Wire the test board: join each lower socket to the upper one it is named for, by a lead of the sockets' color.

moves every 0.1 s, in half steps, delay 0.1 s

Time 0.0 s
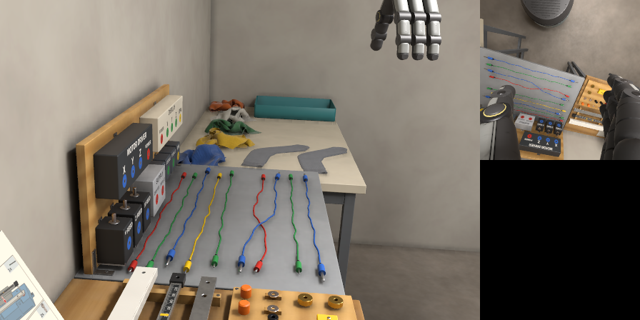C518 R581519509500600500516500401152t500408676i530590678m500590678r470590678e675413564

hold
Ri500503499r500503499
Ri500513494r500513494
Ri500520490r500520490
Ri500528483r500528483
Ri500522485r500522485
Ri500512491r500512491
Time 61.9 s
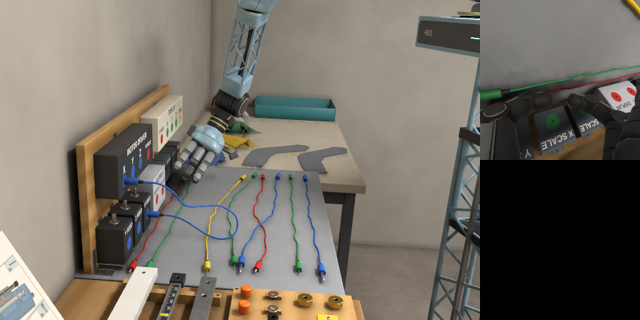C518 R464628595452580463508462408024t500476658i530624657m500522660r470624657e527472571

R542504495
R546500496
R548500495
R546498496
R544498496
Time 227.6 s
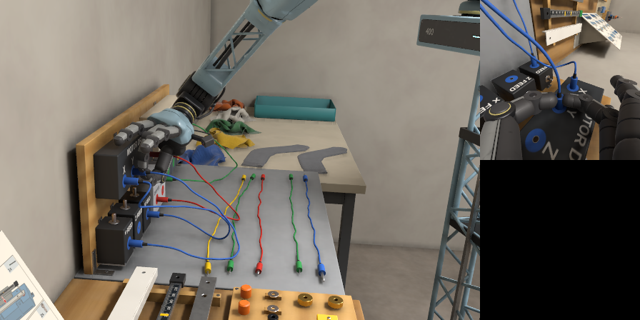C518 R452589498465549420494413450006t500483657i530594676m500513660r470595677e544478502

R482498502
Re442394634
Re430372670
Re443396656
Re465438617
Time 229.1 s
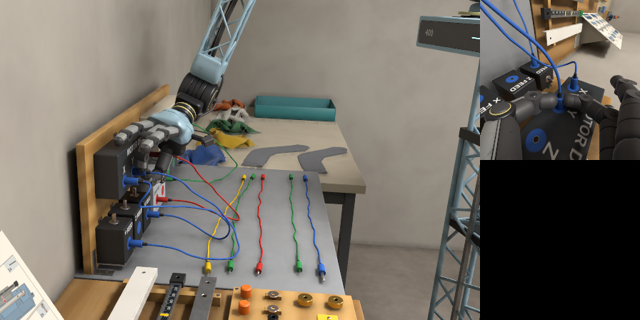C518 R452589499465549420493414450006t500484657i530594676m500513660r470595677e530454553

Re497504560
Re498508562
Re498512562
Re500512564
Re501514559
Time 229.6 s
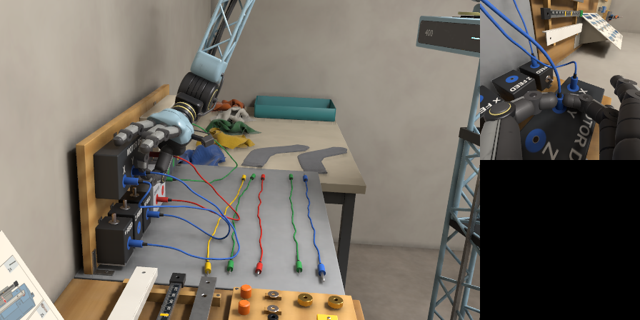C518 R452589499465549420493414450006t500484657i530594676m500513660r470595677e529454570

R481494498e503516557
Re502522555
R481492498e504520554
Re504524552
Re506526552
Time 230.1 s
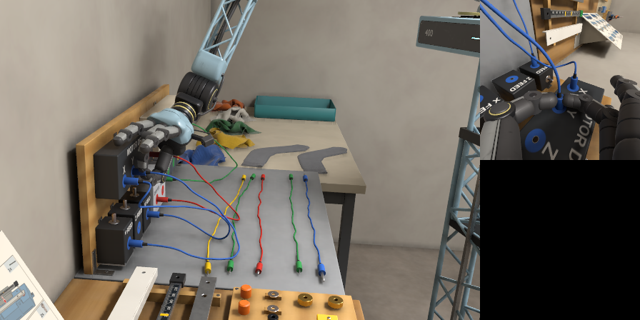C518 R452589499465549420493414450006t500483657i530594676m500513660r470595677e530458586

Re507526548
Re506530546
Re508528543
R481492498e507532539
R481492498498500502500e508530537
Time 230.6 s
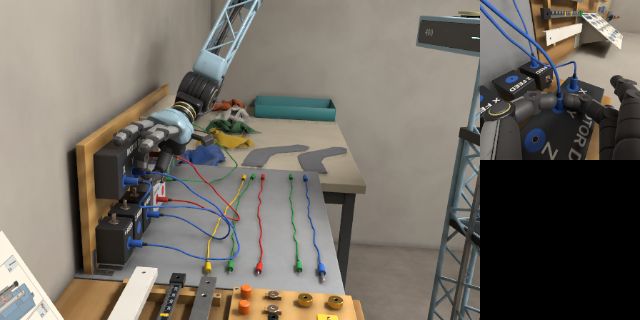C518 R452590499465549420493414450006t500483657i530594676m500513660r470595677e532466600

Re507530531
Re509526529
R479492499e508526525
Re507526521
R482492500t500517490m500473481
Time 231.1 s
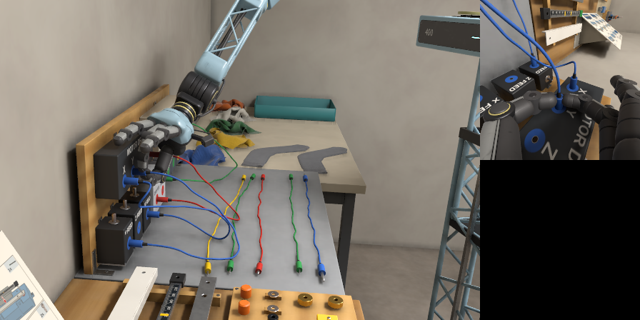C518 R452590499465549420493414450006t500483657i530594676m500512660r470595677e535474610

R489492498498498500500t500505498m500491496e508516519
R498492498t500499500m500499500
R500496498m500501500
R499498496t500500499m500502500
Rt500500499m500502500
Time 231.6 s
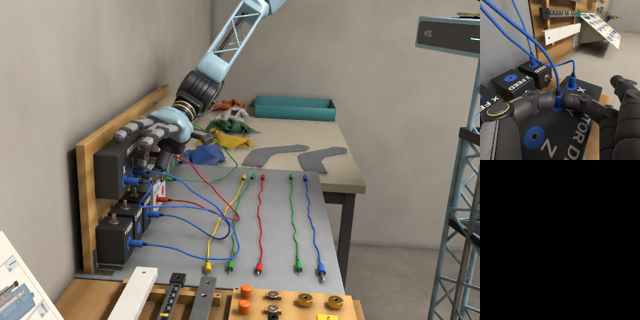C518 R452589499465548420493413451009t500481658i530594676m500512660r470595677e537478616

R504496499t500497499m500504500
R516492507t500493500i500511494m500509500r500511494
R530488514504500499500t500492501i500517491r500517491
R543486517516502498500t500495501i500522487r500521487e519470537
R546486514528502498500t500499501i500518489r500516489e514452524
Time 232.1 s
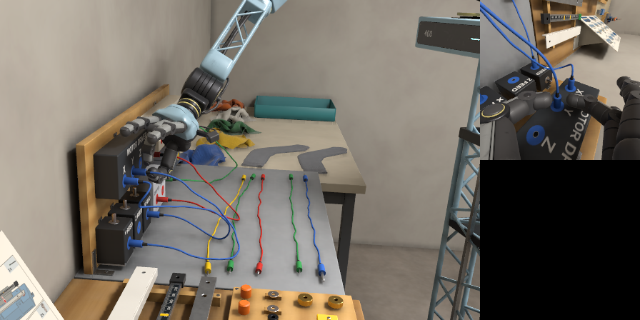C518 R456588501465550421493415448024t500474657i530607670m500521661r470607670e539477619

R543488509534502498500t500502500i500513490r500512491
R535492502539504499500i500508494r500509493
R534496498541504499500
R536496498541502499500i500503498
R536496498543500499500r500501499
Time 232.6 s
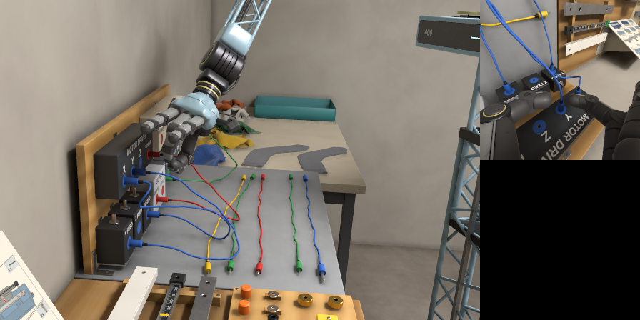C518 R467586503463573442491435424024t500475658i530624658m500522661r470623658e539461617

R538498497543496499500r500501499e488376363
R539500493539490499500e495390358
R542504495537484500500r500502498e502404354
R539506493531478501500i500502498e507418359
R541508489527472502500e510436373
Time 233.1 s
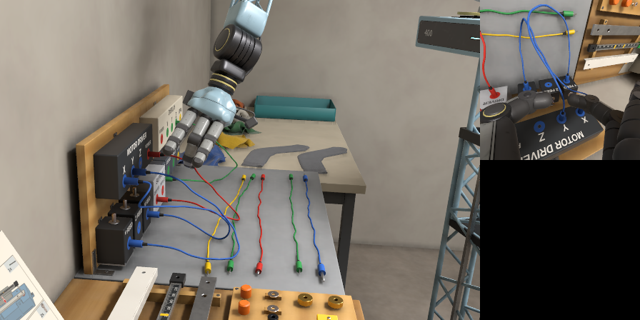C518 R477586503466588467499464407024t500475658i530623658m500522661r470623659e537435588

R538512487521466501500e511452387
R536514488515464501500e513466403
R534516488511462502500e510480426
R534518488506462501500e505492448
R530516487504460501500
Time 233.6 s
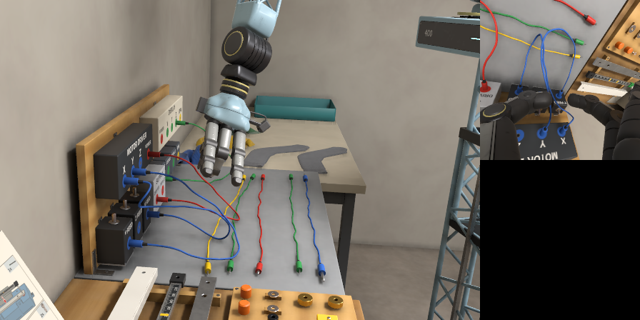C518 R487590499474592470530478407024t500475658i530623659m500522661r470623659e539425564

R530516487506460501500
R530516487506462501500
R531516483505462503500
R530518487503462503500
R530520489503460503500
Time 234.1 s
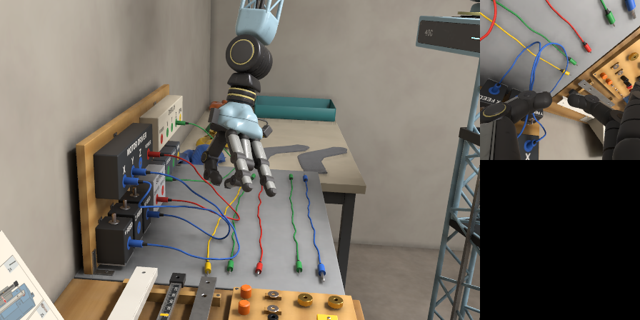C518 R495594496484593466562483423024t500475658i530623659m500522661r470623659e539426558

R530520487505460503500e493516495
R531520485505462503500e493518495
R533524484505458503500e491520496
R536526486503460505500e491524496
R532528487501462506500
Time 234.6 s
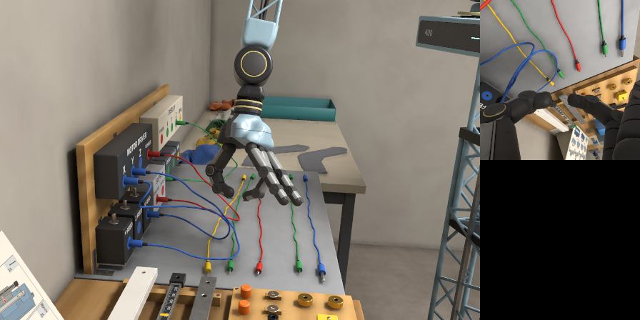C518 R504600492493594466586488450024t500475658i530623659m500522661r470623659e537431558

R533532484503462505500
R533540484504462507500
R537548483502462508500
R538554485502464510500
R534552486502468510500
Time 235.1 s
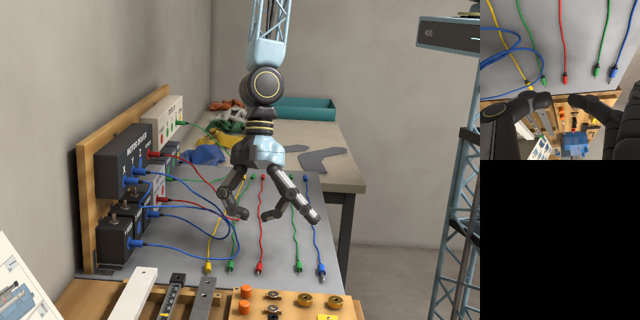C518 R513611488499594467598495483024t500475658i530623659m500522661r470623659e534439554

R523534491501480506500
hold
hold
hold
R500500498
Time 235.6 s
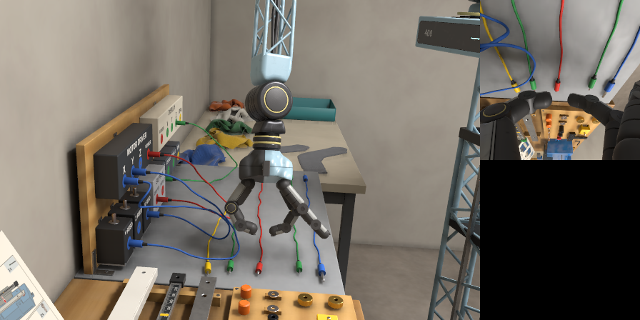C518 R517617487500595467600499495024t500475658i530623659m500522661r470623659e532445551

hold
R500500498
R502500498
hold
R500500498
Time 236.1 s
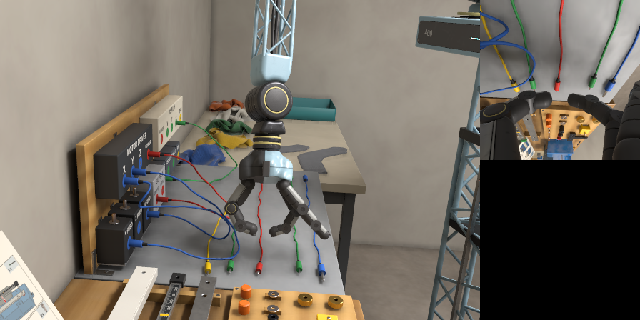C518 R517617486500595467600499495024t500475658i530623659m500522661r470623659e532445550

hold
hold
R499524486500514500500
R498550472500526500500
R499564467500528500500
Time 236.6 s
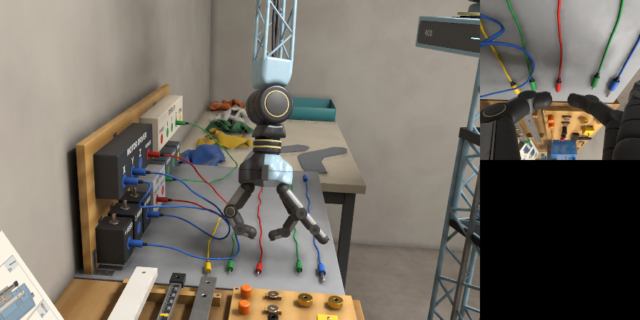C518 R517620484498594467599498489024t500475658i530623659m500522661r470623659e532446549

R498560474500524500500
R499548486500514500500
R499536496i500501499
R498524498i500497503
Ri500493507
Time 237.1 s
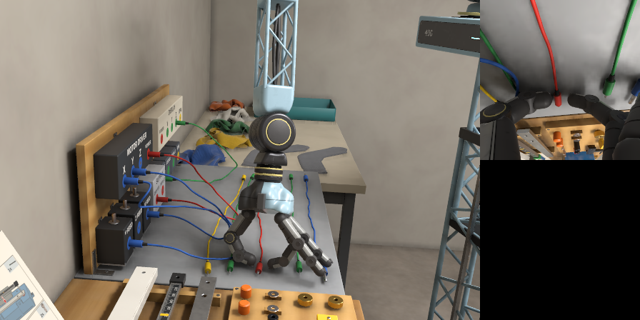C518 R517632480496595468597495475024t500475658i530632649m500522661r470623659e531458541

Ri500491509
Ri500489510
Ri500488511
Ri500487512
Ri500487512
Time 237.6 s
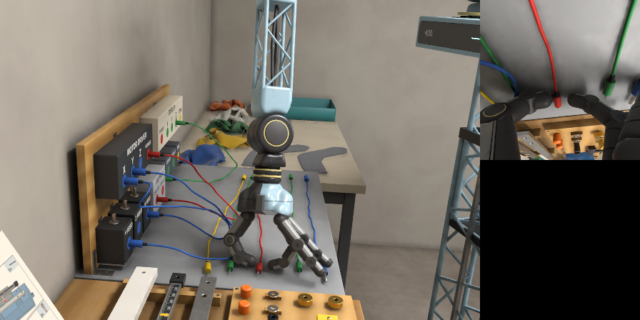C518 R517633480498595468597494475024t500475658i530631650m500522661r470623659e531459541

Ri500487512
Rt500501500i500489510m500498499r500502498
Rt500504500i500493506m500495499
Rt500505500i500495505
Rm500495500
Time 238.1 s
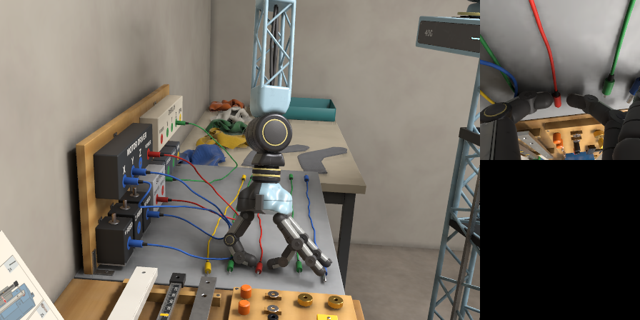C518 R517632480499595468597493475019t500477658i530630652m500520660r470622659e531459542

Rt500503500m500495500
Rt500503500m500495500
Rt500503500m500495500
Rt500504500m500495500
Rt500501500m500495500
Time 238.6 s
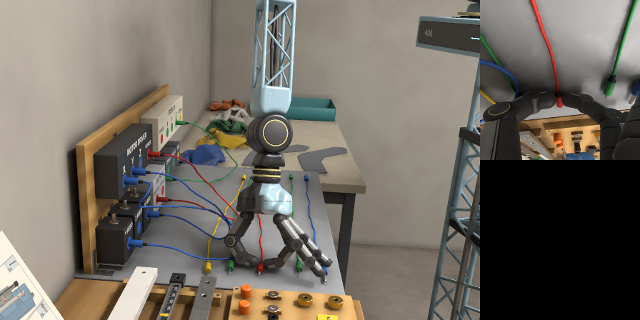C518 R516632480498595468597494475008t500482658i530631650m500513660r470622660e531459542

Rt500502498i500492508m500496497r500502498
Ri500491509m500496497r500501499
R498508498500502510500t500504498m500495497r500500499
Ri500490510m500495498r500500499
Rm500494498r500501499
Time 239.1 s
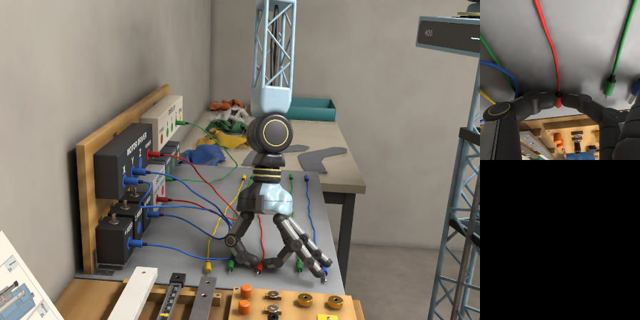C518 R516632480498595468597494475006t500482657i530631650m500512660r470619662e531459541

Ri500489511m500493497r500502498
Rt500505498m500492496
hold
Rt500506497i500490510m500491495r500503497
Rm500490494
R498494500
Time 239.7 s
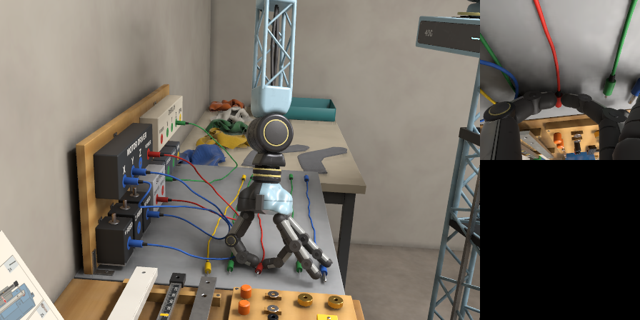C518 R516632480497595468597494475006t500483658i530631650m500511660r470615665e531459541

R498476502t500507497m500488494r500504497
R501464504
R503460505t500508496i500491507m500487492
R503470505t500509495i500494505m500486491r500502499
Rt500510494i500495504m500485491r500499501
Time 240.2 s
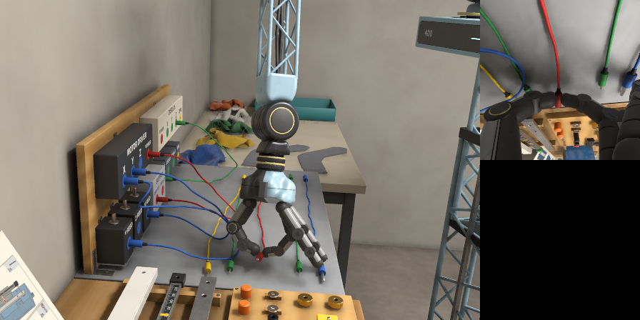C518 R516625481494595468597498474005t500483658i530619662m500511660r470617663e532452541

Rt500511494i500492506r500496503
Rm500484490r500494504
Rt500512494i500492505m500483490
Rt500512493i500493504m500482489r500494504
Ri500493504r500492505
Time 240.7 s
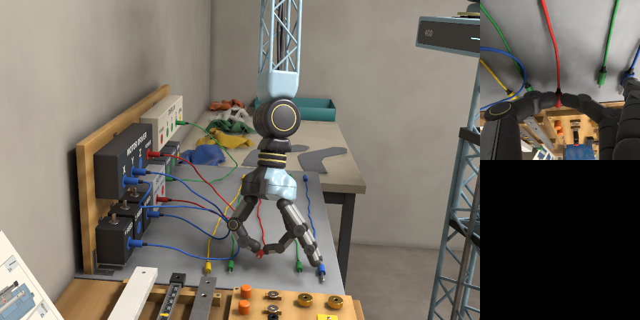C518 R517624481493595468597498474005t500483659i530609669m500511660r470611668e533450541

R498500502t500513492i500492505m500481488r500492505
Ri500492504
Ri500494503r500495502
hold
Ri500496502r500496502
R502502500500496500500r500495502
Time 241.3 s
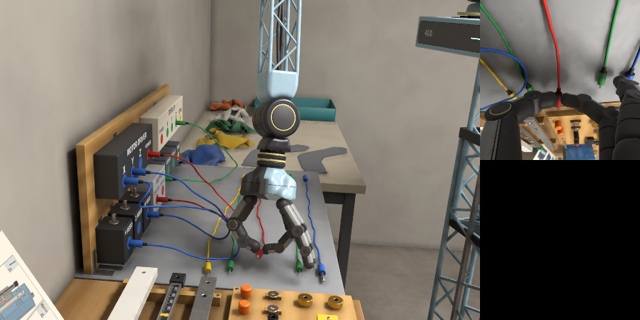C518 R516624481493595468597498474005t500483659i530598675m500511660r470600674e532450541

R506510499504486499500
R508518498505476497500
R507522496505474497500m500480487r500498501
R506522501506480499500t500516490m500476484
R504522501504488499500t500517489m500474482
